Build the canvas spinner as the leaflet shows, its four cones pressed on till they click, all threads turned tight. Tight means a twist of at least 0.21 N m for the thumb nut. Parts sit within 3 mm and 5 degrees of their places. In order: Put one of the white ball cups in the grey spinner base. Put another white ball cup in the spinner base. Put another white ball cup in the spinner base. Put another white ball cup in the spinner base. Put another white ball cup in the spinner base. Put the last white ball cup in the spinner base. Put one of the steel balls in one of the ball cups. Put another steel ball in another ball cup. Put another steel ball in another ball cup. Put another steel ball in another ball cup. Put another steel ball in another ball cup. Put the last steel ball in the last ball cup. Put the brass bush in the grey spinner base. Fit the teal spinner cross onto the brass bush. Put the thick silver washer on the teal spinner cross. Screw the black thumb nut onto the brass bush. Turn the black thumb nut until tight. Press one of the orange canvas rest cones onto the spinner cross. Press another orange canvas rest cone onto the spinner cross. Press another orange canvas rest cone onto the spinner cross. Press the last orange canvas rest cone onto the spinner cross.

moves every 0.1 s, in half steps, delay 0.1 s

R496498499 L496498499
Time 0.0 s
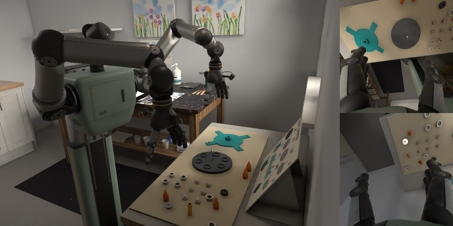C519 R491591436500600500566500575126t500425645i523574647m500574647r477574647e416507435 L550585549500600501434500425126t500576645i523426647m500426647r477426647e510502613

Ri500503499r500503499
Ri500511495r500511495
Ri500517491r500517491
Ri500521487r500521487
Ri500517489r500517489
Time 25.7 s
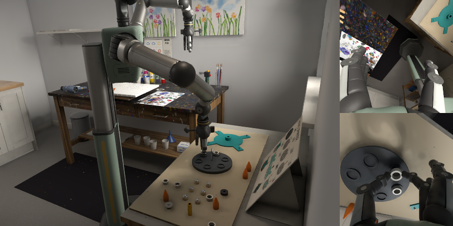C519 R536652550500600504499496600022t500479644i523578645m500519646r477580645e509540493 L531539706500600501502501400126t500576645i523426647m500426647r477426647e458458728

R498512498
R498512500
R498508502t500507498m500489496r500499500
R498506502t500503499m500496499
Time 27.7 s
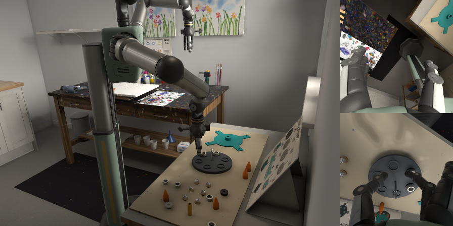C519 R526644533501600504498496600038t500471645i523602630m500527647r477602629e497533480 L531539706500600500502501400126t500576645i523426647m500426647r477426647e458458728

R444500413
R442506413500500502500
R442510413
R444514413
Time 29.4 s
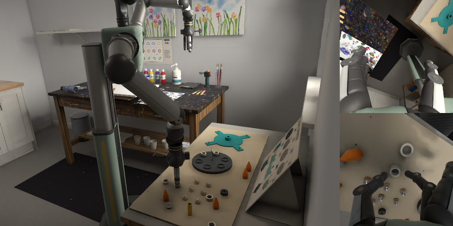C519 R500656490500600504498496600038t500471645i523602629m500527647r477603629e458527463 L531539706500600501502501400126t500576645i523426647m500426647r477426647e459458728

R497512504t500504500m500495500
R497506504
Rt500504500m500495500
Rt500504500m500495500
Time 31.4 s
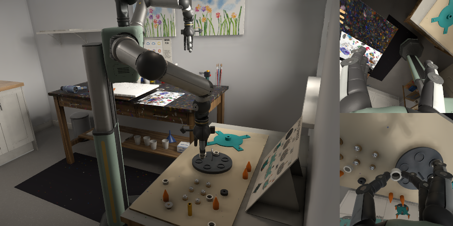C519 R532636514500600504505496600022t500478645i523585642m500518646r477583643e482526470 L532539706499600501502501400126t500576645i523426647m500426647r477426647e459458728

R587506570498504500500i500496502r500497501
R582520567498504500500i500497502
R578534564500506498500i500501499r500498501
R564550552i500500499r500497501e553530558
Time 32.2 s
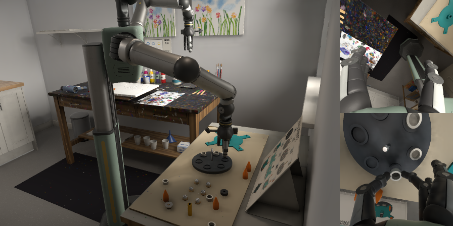C519 R561651536500600504512496599022t500478645i523582643m500518646r477577645e512536496 L532539706500600501502501400126t500576645i523426647m500426647r477426647e458458728

R498506502
hold
R498500502
hold
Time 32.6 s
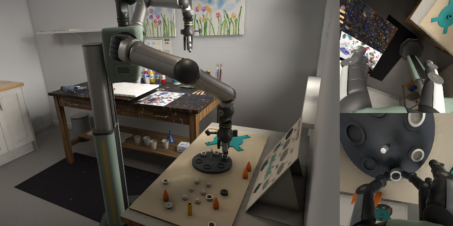C519 R561652536500600504512496599022t500478645i523578645m500518646r477577645e513538497 L531539706500600501502501400126t500576645i523426647m500426647r477426647e458458728

hold
hold
R496500501
hold
hold
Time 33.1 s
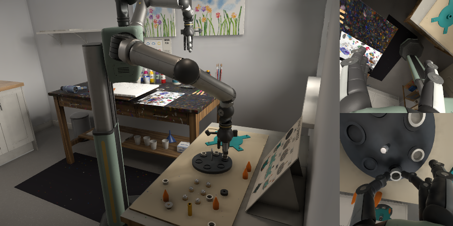C519 R560652536500600504512496599022t500478645i523578645m500518646r477577645e512538497 L531539706500600501502501400126t500576645i523426647m500426647r477426647e458458728

hold
R498506502
R498512502
R498512502
R500508502t500508498m500489496
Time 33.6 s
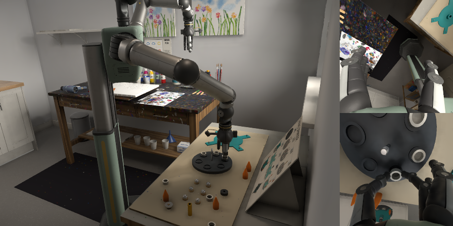C519 R560654536500600504512496599022t500478645i523578645m500518646r477577645e512539497 L531539706500600501502501400126t500576645i523426647m500426647r477426647e458458728

R500506502t500503499m500496499
R497504504t500499500m500501500
hold
Rt500499500
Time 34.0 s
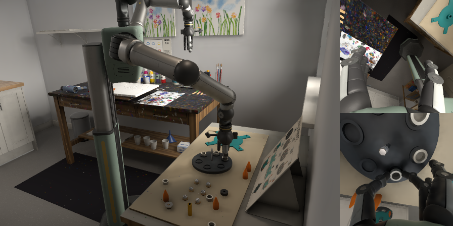C519 R561655536500600504512496599024t500477645i523578645m500519647r477577645e513540498 L531539706500600501502501400126t500576645i523426647m500426647r477426647e458458728

Rt500499500m500500499
Rt500497500m500502500
Rt500494500i500508496m500507500r500508496
Ri500514493r500514493
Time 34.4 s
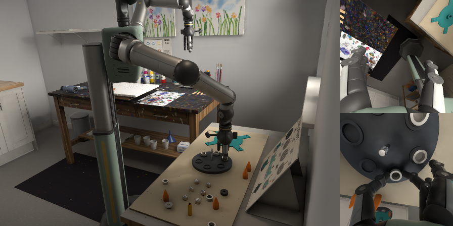C519 R560655536500600504512496599027t500475645i523578645m500520646r477577645e513540498 L531539706500600501502501400126t500576645i523426647m500426647r477426647e458458728

Rt500497500i500514492r500514492
R498496502i500513491m500502500r500513491
R496480501i500512491m500501500r500513491
R492458499500498500500r500509493
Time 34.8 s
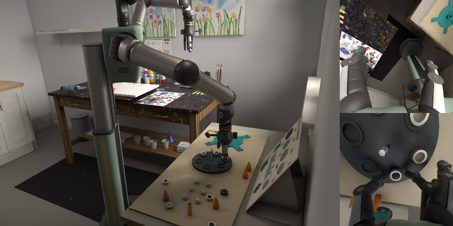C519 R560655536500600504512496599038t500471645i523592637m500526647r477591637e513540497 L531539706500600501502501400126t500576645i523426647m500426647r477426647e458458728

R479436490500490500500i500506495r500507495
R462426483500480500500
R443434476500472500500r500504496
R430448468500466502500i500501499r500503497e447462442
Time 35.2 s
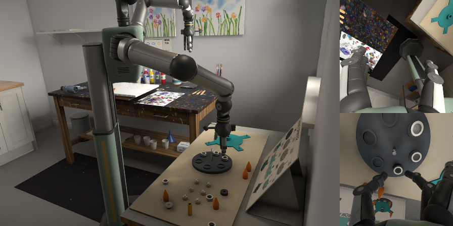C519 R556642533501600504504496600038t500471645i523601630m500527647r477600632e508533490 L531539706499600500502501400126t500576645i523426647m500426647r477426647e458458728

R423464464500464502500e439470443
R419476462500466502500r500504497e431480443
R416488459500466502500e424488446
R414494459500464500500r500502498e417492449
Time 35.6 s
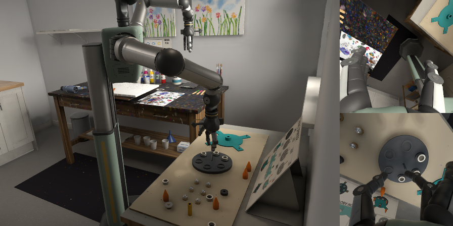C519 R540633525499600504478496597038t500471645i523602629m500527647r477600631e496526478 L531539706499600500502500400126t500576645i523426647m500426647r477426647e458458728

R410502458500464500500e411496452
R412508458500466500500e413498461
R414514459500466502500
R414518459500464502500
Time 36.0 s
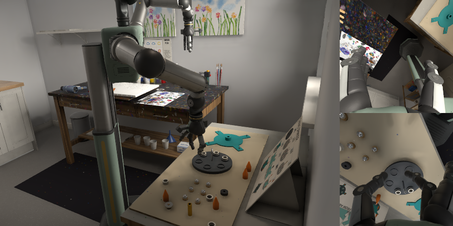C519 R521633515499600504452496588038t500471645i523602629m500527647r477603629e479524468 L531539706500600501502501400126t500576645i523426647m500426647r477426647e458458728

R415524461500466500500
R415530461500466500500
R419536462500464500500
R425540465500464500500
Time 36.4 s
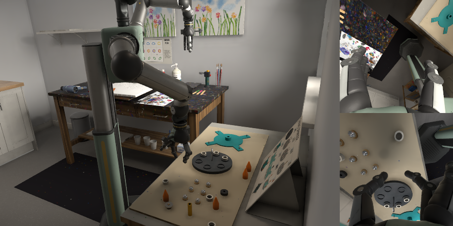C519 R503638505498600503431496572038t500471645i523602629m500527647r477603629e460524463 L531539706500600500502501400126t500576645i523426647m500426647r477426647e458458728

R436546469500468500500
R450550475500470500500
R468546486500480500500
R483534495500492500500
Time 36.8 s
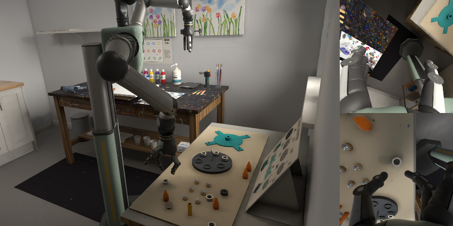C519 R489648498497600502415496552038t500471645i523602629m500527647r477603629e451524462 L531539706500600501502501400126t500576645i523426647m500426647r477426647e459458728

R492520501
hold
hold
hold
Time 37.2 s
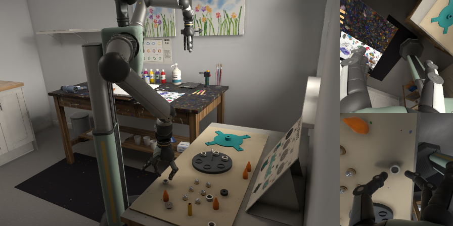C519 R487653497497600502413496549038t500471645i523602629m500527647r477603629e452525462 L531539706499600501502501400126t500576645i523426647m500426647r477426647e459458728

hold
hold
R501500504
hold
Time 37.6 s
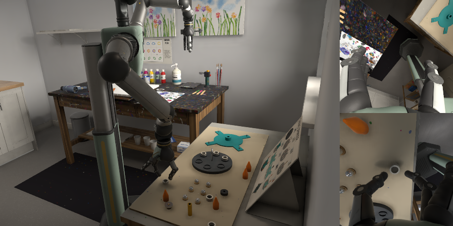C519 R487653497497600502413496549038t500471645i523602629m500527647r477603629e452525462 L531539706500600501502501400126t500576645i523426647m500426647r477426647e459458728

hold
hold
R498514500
R498528498
R498530500
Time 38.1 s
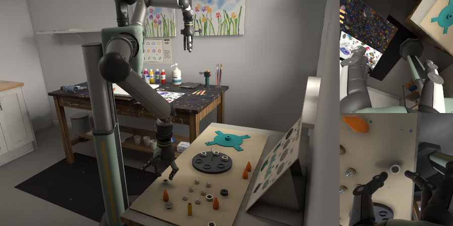C519 R487654497497600502413496549038t500471645i523602629m500527647r477603629e453525462 L531539706500600501502501400126t500576645i523426647m500426647r477426647e459458728

R500522502t500502500m500498500
R498512502t500505500m500495500
R497506504m500495500
Rt500505500m500495500
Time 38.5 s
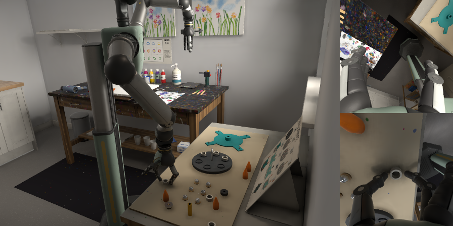C519 R487659496497600502413496549035t500472645i523602629m500525647r477603629e457527463 L531539706500600501502501400126t500576645i523426647m500426647r477426647e459458728

Rt500505500m500495500
Rt500505500
Rt500503499m500495498
Rt500506498i500497503m500489496r500495504
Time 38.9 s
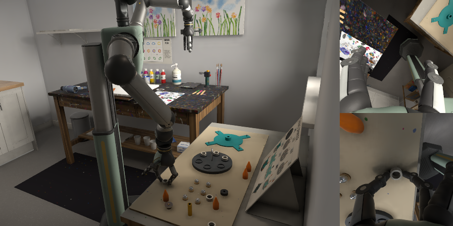C519 R487660497497600502413496549026t500477645i523602629m500520647r477603629e457527463 L531539706500600501502501400126t500576645i523426647m500426647r477426647e459458728

Rt500509497i500495504m500484494r500494505
R499498504498498500500t500510496i500494505r500494505
R508488512498492500500t500511497i500494505m500484495r500494505
R522478524500484500500i500494505r500494505
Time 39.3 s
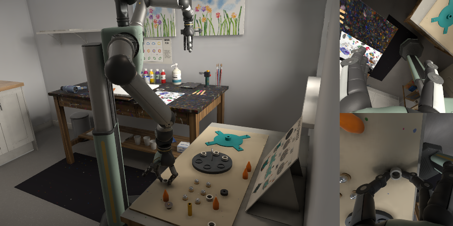C519 R487659497497600502413496548023t500478645i523598633m500518646r477598633e457527463 L531539706500600501502501400126t500576645i523426647m500426647r477426647e459458728

R536476537500474500500i500493505r500493505
R545480546500468500500i500493504m500484494r500493504
R552482554500466500500i500493504r500495504
R553482556500466500500i500493504r500494504e550516515
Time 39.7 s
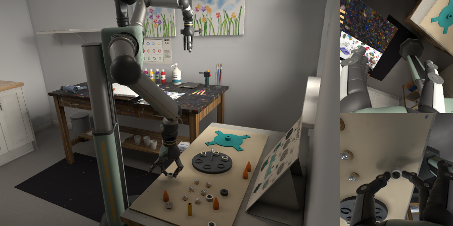C519 R495654503497600501405497532022t500479645i523590638m500519646r477590639e463528464 L531539706500600501502501400126t500576645i523426647m500426647r477426647e459458728

R555484558500466502500i500493504m500485494r500494504
R555486558500468502500t500510497i500493504r500497501
R559488559500468500500i500493503
R557492559500466500500r500500499
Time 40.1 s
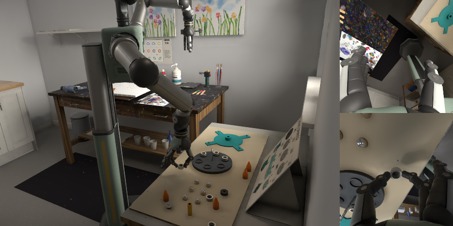C519 R507651516496600501400496506022t500478645i523582643m500519646r477583643e478532469 L531539706500600501502501400126t500576645i523426647m500426647r477426647e459458728

R555494556500466500500r500496502
R554496554498466500500
R548502551498466500500r500495503
R542506548500468500500
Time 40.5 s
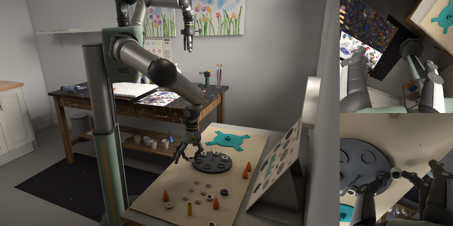C519 R520649527496600499402496480022t500478645i523577645m500519646r477581644e493535478 L531539706500600501502501400126t500576645i523426647m500426647r477426647e458458728

R533514534500474498500
R519518521500482498500
R506514511
hold
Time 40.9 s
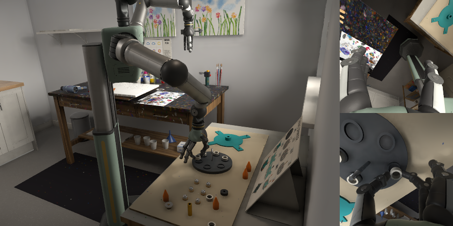C519 R527652535497600498408496461022t500478645i523577645m500519646r477578645e502537485 L531539706500600501502501400126t500576645i523426647m500426647r477426647e458458728

R498500502t500510496r500501499
hold
hold
R500506500r500499500
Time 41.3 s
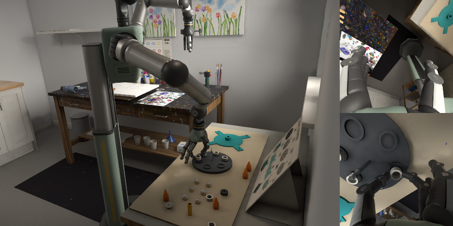C519 R528652535497600499408497461022t500479645i523577645m500519646r477578645e502538485 L531539706500600501502501400126t500576645i523426647m500426647r477426647e458458728

R500512498
R500514498
R498510502t500508498m500488496
R497504504t500503499m500496499
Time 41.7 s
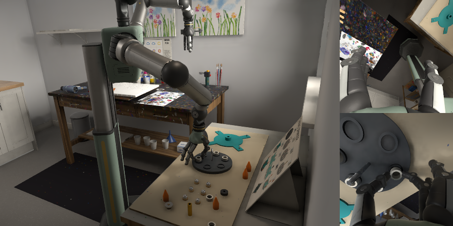C519 R528654535497600499408496461022t500479644i523577645m500519646r477577645e502538486 L531539706500600501502501400126t500576645i523426647m500426647r477426647e458458728

R498502502t500499500m500501500r500501500
hold
R497502504t500499500m500501500
Rt500499500
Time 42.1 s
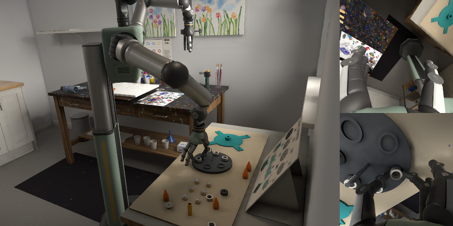C519 R528655535497600499408497461026t500477645i523577645m500520647r477578645e502539486 L531539706500600501502501400126t500576645i523426647m500426647r477426647e458458728

Rt500497500i500502499m500503500r500501499
Rt500495500m500504500
hold
Rt500498500i500510495m500503500r500511494
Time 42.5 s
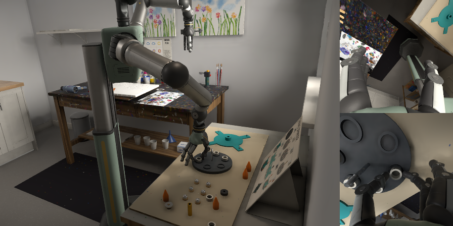C519 R528655535497600499408496461030t500475645i523578644m500523647r477579645e502539486 L531539706500600501502501400126t500576645i523426647m500426647r477426647e458458728

Rt500502500i500524485m500498500r500524485
R500500500t500505500m500495500
hold
Rt500505500m500495500
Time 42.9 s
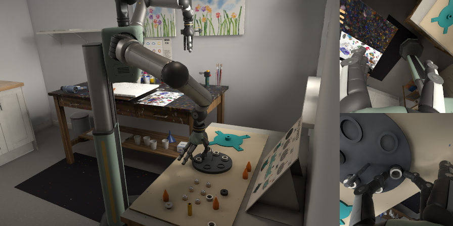C519 R528655535497600499408496461031t500474645i523598633m500523647r477599633e502539486 L531539706500600501502501400126t500576645i523426647m500426647r477426647e458458728

Rt500505500
Rt500503499m500494498r500501499
Rt500507498i500497503m500488496r500498501
Rt500509496i500493506m500483493r500495504
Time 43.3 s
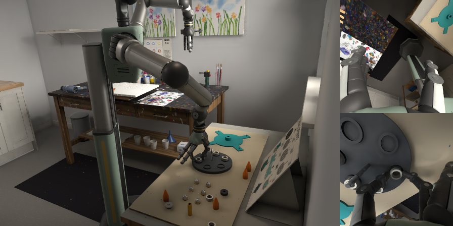C519 R528655534497600499408497461025t500478645i523602629m500520647r477601631e502539486 L531539706500600501502501400126t500576645i523426647m500426647r477426647e458458728

Ri500492506m500484494r500493505
Rt500510497i500493506m500484494r500495504
Ri500494505r500497502
Ri500493504r500499501
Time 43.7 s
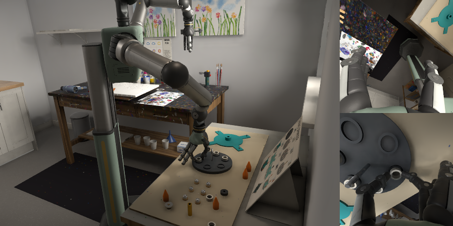C519 R528655534497600499408496461022t500478644i523595636m500518646r477591639e502539486 L531539706500600501502501400126t500576645i523426647m500426647r477426647e458458728

Ri500495504
Rr500498501
R498498502
Re497492495
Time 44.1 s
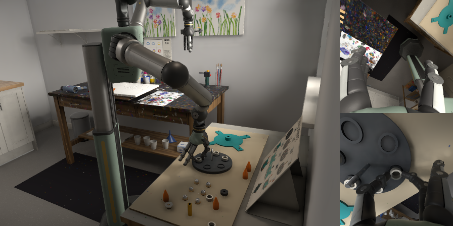C519 R528655534497600499408496461022t500478644i523586642m500518646r477589640e502539486 L531539706500600501502501400126t500576645i523426647m500426647r477426647e458458728

R500500500r500497502
R500502502
R498504502t500508498m500488496
Rt500503499i500501500m500496499r500500499
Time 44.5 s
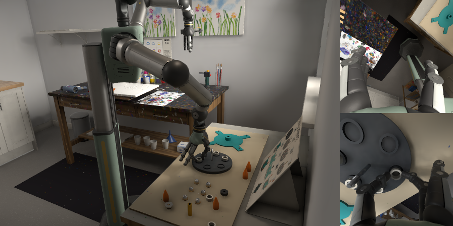C519 R528655534497600499408497461022t500478645i523587642m500518646r477586642e502538486 L531539706500600501502501400126t500576645i523426647m500426647r477426647e458458728

Rt500499500m500501500r500502498
hold
Rt500499500
Rt500499500i500498501m500501500r500501500
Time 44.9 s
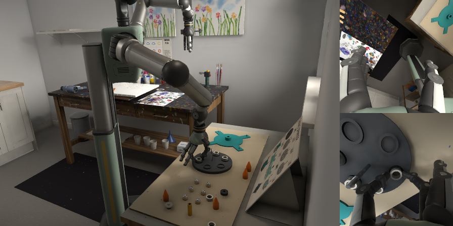C519 R528655534497600499408497461025t500477645i523587641m500520646r477587641e502538486 L531539706500600501502501400126t500576645i523426647m500426647r477426647e458458728

Rt500497500m500503500
Rt500495500i500498502m500505500
Ri500499501m500504500r500501500
Rt500498500i500509494m500503500r500507495
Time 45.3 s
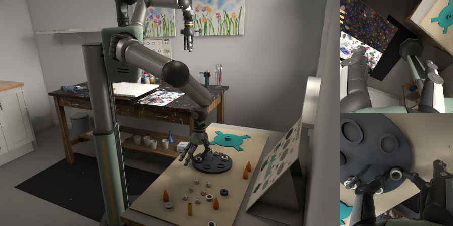C519 R528655534497600499408497461030t500475645i523585642m500523646r477588640e502538486 L531539706500600501502501400126t500576645i523426647m500426647r477426647e458458728

Ri500513490r500508494
Ri500511492r500511492
Ri500509493r500509493
Ri500507494
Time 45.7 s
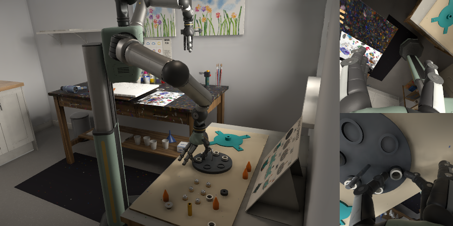C519 R528655534497600499408497461035t500473645i523595635m500525646r477595635e502538486 L531539706500600501502501400126t500576645i523426647m500426647r477426647e458458728

Rr500503497
hold
Rr500501499
R498496502t500499500m500502500
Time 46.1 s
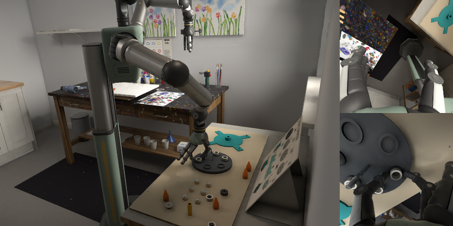C519 R528655534497600499408497461035t500473645i523602630m500525646r477600632e502538486 L531539706500600501502501400126t500576645i523426647m500426647r477426647e458458728

R498478498500498500500r500503498
R500458490500496500500m500501500r500504496
R501444462500484500500r500502498
R500446431500472500500
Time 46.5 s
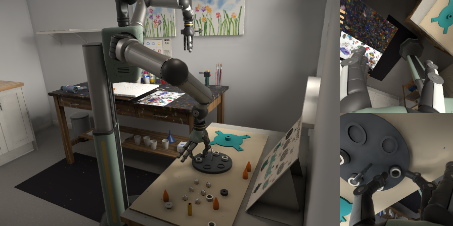C519 R529650533497600499409497459037t500472645i523602629m500527647r477601631e501535484 L531539706499600501502501400126t500576645i523426647m500426647r477426647e458458728

R501460411500468500500
R501478401500468502500
R504490395500468502500
R504500395500468500500
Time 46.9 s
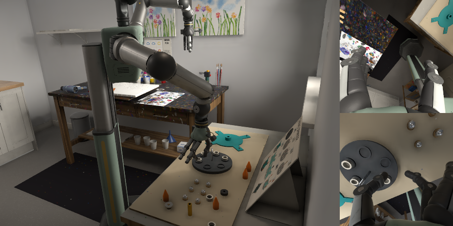C519 R529641514497600498420496440037t500472645i523602629m500527647r477602629e489528474 L531539706500600501502501400126t500576645i523426647m500426647r477426647e458458728

R504508395500468500500
R502514395498468500500
R502518395498468500500e477498490
R501524401500468500500e489498496
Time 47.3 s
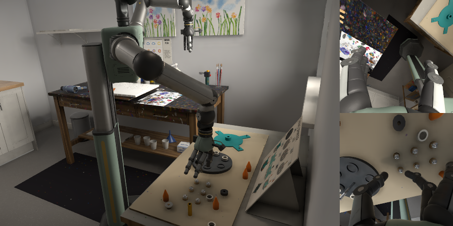C519 R531643490498600497437496422037t500472645i523602629m500527647r477602629e479526469 L531539706500600501502501400126t500576645i523426647m500426647r477426647e458458728

R503528411500468498500
R501534425498470498500
R500532451498478500500
R499528471498486500500
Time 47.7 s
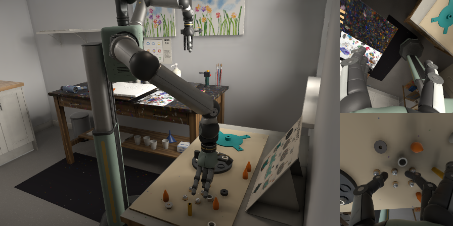C519 R532649470499600497457497410037t500472645i523602629m500527647r477602629e477526468 L531539706500600501502501400126t500576645i523426647m500426647r477426647e459458728

R500516490
hold
R497500504500500500500
hold
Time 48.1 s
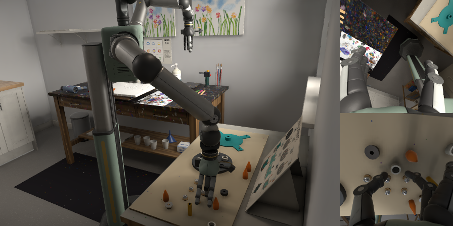C519 R532653465499600496463496407037t500472645i523602629m500527647r477602629e478528469 L531539706500600501502501400126t500576645i523426647m500426647r477426647e459458728

hold
hold
hold
R497514504
R499526504
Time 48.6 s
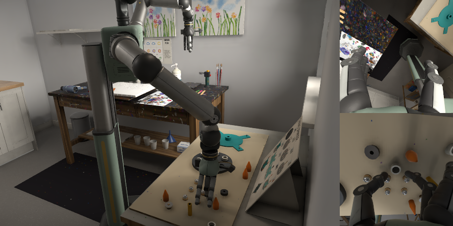C519 R532654465499600496463496407037t500472645i523602629m500527647r477602629e479528469 L531539706500600501502501400126t500576645i523426647m500426647r477426647e459458728

R498528502
R498522502t500502500m500498500
R498512502t500505500m500495500
R498504502
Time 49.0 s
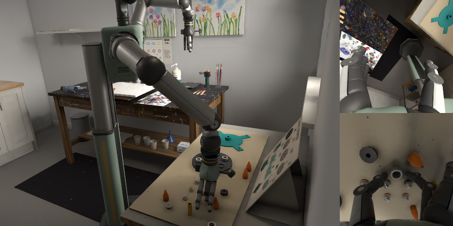C519 R532659465498600497463496407036t500472645i523602629m500526647r477602629e481531471 L531539706500600501502501400126t500576645i523426647m500426647r477426647e459458728

Rt500505500m500495500
R497500504t500505500m500495500
Rt500501500m500498500
Rt500505499i500498502m500492498r500498502
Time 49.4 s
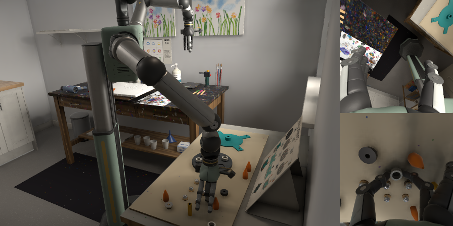C519 R532660465499600496463496407025t500478645i523602629m500521647r477602629e482531471 L531539706500600501502501400126t500576645i523426647m500426647r477426647e458458728

Rt500508497i500495504m500486495r500494505
Rt500510496i500494505m500484494
Ri500494505r500494505
Rt500511497i500494505m500485495r500494505
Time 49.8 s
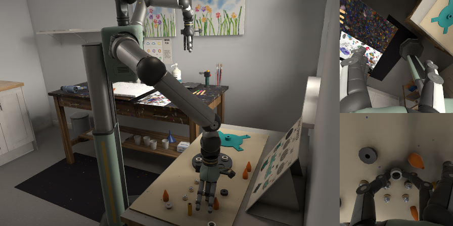C519 R532660465499600496463496407022t500479644i523598633m500519646r477597633e482531471 L531539706500600501502501400126t500576645i523426647m500426647r477426647e459458728

R495498503i500493505r500493505
Ri500493504r500493505
R496500501t500510497i500493504
Ri500493504m500484494r500495503
